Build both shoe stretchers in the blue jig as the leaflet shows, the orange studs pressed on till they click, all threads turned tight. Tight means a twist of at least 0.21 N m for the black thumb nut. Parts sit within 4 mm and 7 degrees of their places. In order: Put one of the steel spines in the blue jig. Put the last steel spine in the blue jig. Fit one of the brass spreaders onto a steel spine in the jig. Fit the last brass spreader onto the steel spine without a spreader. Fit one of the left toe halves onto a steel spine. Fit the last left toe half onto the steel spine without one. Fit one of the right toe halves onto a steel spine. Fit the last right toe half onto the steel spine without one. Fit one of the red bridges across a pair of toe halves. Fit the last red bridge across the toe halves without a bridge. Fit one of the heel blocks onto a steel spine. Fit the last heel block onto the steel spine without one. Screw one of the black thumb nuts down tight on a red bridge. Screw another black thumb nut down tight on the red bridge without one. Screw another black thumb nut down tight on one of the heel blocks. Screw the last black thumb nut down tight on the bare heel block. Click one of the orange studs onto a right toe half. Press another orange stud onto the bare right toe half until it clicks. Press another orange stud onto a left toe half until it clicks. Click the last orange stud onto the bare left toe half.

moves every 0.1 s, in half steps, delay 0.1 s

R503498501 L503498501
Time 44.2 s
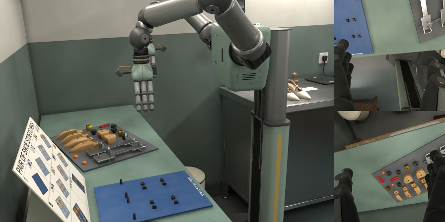C517 R473571656500600501512501401126t500425645i523574647m500574647r477574647e512481719 L475579543501600499487501599126t500576645i523426647m500426647r477426647e536490506

R512498499
R525500495
R542500491
R556498486
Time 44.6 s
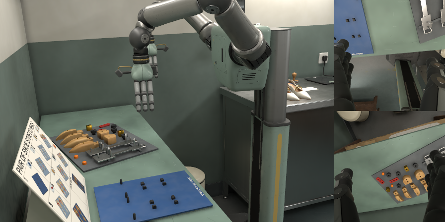C517 R478571655500600501512501401126t500425645i523574647m500574647r477574647e513481720 L475579543501600499487501599126t500576645i523426647m500426647r477426647e536490506

R558498485
R548498489
R530498494
hold
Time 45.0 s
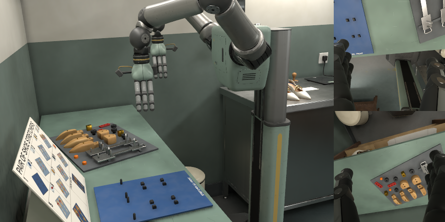C517 R487571653500600501512501401126t500425645i523574647m500574647r477574647e514480721 L475579543501600500487501599126t500576645i523426647m500426647r477426647e536490506

hold
R502500499
hold
R503494501e502490496 L503494501
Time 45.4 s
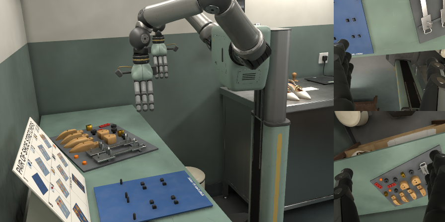C517 R487571652500600501512501401126t500425645i523574647m500574647r477574647e514480721 L475580543501600499487501599126t500576645i523426647m500426647r477426647e536490506

R504480502e502478496 L503482501e497484502
R504466502e499466498 L503466501e497468502
R503454501e499458498 L504452502e497458502
R503446501e501454497 L504444502e498454504
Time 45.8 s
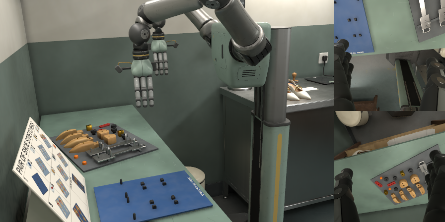C517 R487564652500600501512501401126t500425645i523574647m500574647r477574647e515473721 L475573543501600499487501599126t500576645i523426647m500426647r477426647e537483506

R501448502e501456497 L501448502e498454504
R501456502e498460497 L501456502e495458503
R503462501e496462498 L501460502e495462503
R503460501e496462498 L503460501e497462502
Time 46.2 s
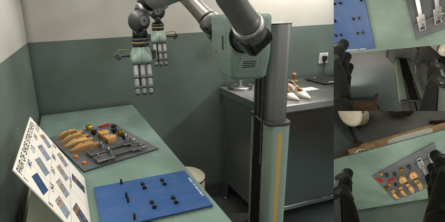C517 R487554653500600501512501401126t500425645i523574647m500574647r477574647e515464721 L475563544501600499487501599126t500576645i523426647m500426647r477426647e537474506

R503462501e496460498 L503462501e496462501
R503472501e491464497 L503472501e493466500
hold
hold
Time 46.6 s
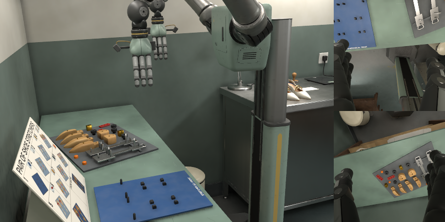C517 R488548652500600501512501401126t500425645i523574647m500574647r477574647e514457721 L475557544500600499487501599126t500576645i523426647m500426647r477426647e536467506

hold
hold
hold
B500500501
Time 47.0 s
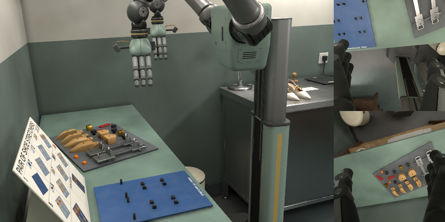C517 R487548652500600501512501401126t500425645i523574647m500574647r477574647e514457721 L474557543501600499487501599126t500576645i523426647m500426647r477426647e536467506

B502501506
B504502514
B507504525
B510505535
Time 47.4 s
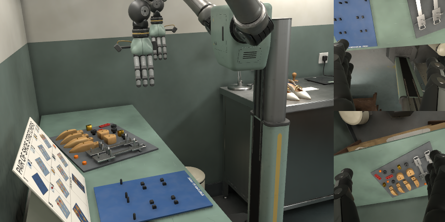C517 R485548648500600500516500401126t500425645i523574647m500574647r477574647e509458717 L477557538501600499483501598126t500576645i523426647m500426647r477426647e540467502

B512507543
B514508551
B516510559
B518511566
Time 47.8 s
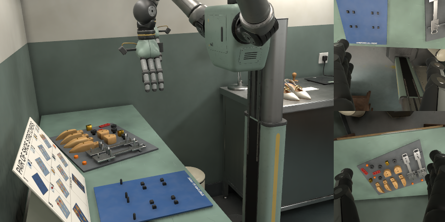C517 R476548623500600501534501406126t500425645i523574647m500574647r477574647e490457699 L487557514501600499465501594126t500576645i523426647m500426647r477426647e553467492

B519512570
B520512575
B521513579
B521514581
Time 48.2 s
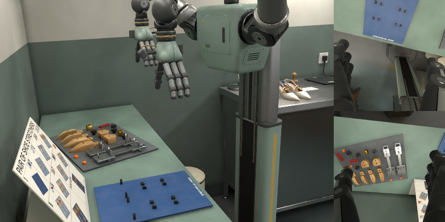C517 R471548595500600501552501415126t500425645i523574647m500574647r477574647e468457668 L504557490501600500447501585126t500576645i523426647m500426647r477426647e576467480

B521514579
B521513579
B521512577
B520512575
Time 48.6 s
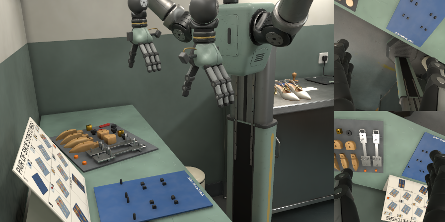C517 R474548560500600501571501429126t500425645i523574647m500574647r477574647e453457630 L531557466501600500428500570126t500576645i523426647m500426647r477426647e603467474

B519512570
B517511564
B516509558
B513508549
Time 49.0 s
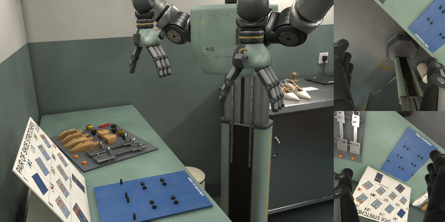C517 R482548532500600501583501445126t500425645i523574647m500574647r477574647e448457597 L557557451501600500416500554126t500576645i523426647m500426647r477426647e626467474

B511507542
B509505533
B507503524
B504502513
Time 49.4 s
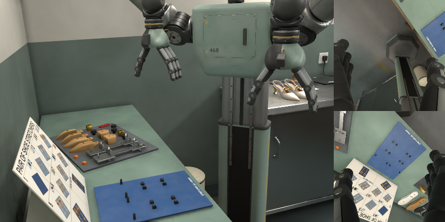C517 R489548518499600501589501454126t500425645i523574647m500574647r477574647e448457580 L572557446501600500411500545126t500576645i523426647m500426647r477426647e638467475

hold
hold
hold
hold
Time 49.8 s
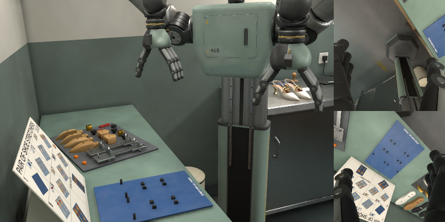C517 R489548518500600501589501454126t500425645i523574647m500574647r477574647e448457578 L572557446501600500411501545126t500576645i523426647m500426647r477426647e638467475

hold
hold
R493510507500496500500t500502500i500498500m500498500r500498500
R481522518500490500500t500506500i500494500m500494500r500494500
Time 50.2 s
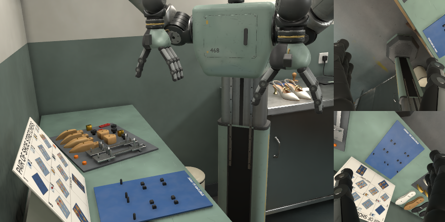C517 R489549518500600501589501455126t500425645i523573647m500573647r477573647e447458579 L572557446501600500411501545126t500576645i523426647m500426647r477426647e638467475

R466536528499484498500t500509500i500491500m500491500r500491500
R455550533499478498500t500511500i500489500m500489500r500489500
R445562540499472498500t500510500i500489500m500489500r500489500
R438568545499470498500t500508500i500489500m500489500r500489500e459548540
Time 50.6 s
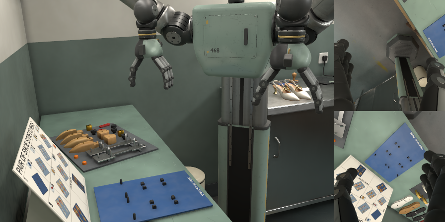C517 R480560524501600500595499470107t500436646i523561647m500561647r477561647e440466585 L572557446501600500411501545126t500576645i523426647m500426647r477426647e638467475

R437572546497468499500t500506499i500489499m500489499r500489499
R438572545498468501500t500506499i500489499m500489499r500489499e456570542
R438570545500468500500t500506500i500489500m500489500r500489500e457582544
R437570546500468500500t500508499i500489500m500489500r500489500e466576550
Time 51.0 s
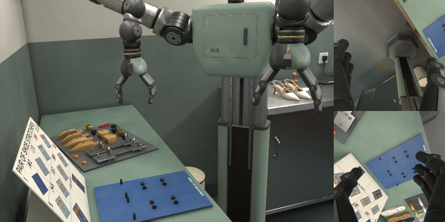C517 R466576534502600500600498494088t500443645i523548646m500548646r477548646e430481596 L572557446501600500411501545126t500576645i523426647m500426647r477426647e638467475

R437572546500468500500t500509499i500494500m500494500r500494500
R437572546500468500500t500510500i500495500m500495500r500495500e478580554
R437572546500466500500t500510500i500496500m500496500r500496500e482588558
R437570546500468500500t500506500i500499500m500499500r500499500e491582557
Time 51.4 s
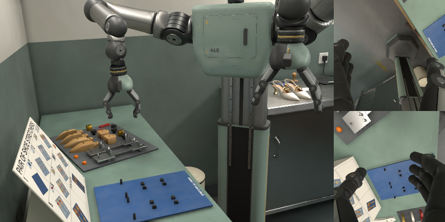C517 R452592544504600501598496519071t500452645i523541646m500541646r477541646e425499609 L572557446501600500411501545126t500576645i523426647m500426647r477426647e638467475

R438570545500468500500t500509500i500493500m500493500r500493500e497572556
R440572543500468500500t500499500i500499500m500499500r500499500e501562548
R440574543500468500500t500501500e505548540
R441572541500470500500t500502500i500501500m500501500r500501500e506536530
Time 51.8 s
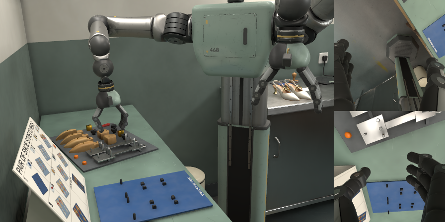C517 R438608553505600502591495541064t500456645i523538646m500538646r477538646e426513620 L572557446501600500411501545126t500576645i523426647m500426647r477426647e638467475

R449566535498472501500i500501500m500501500r500501500
R460560530498478501500
R475548520501486502500
R486534512501492502500
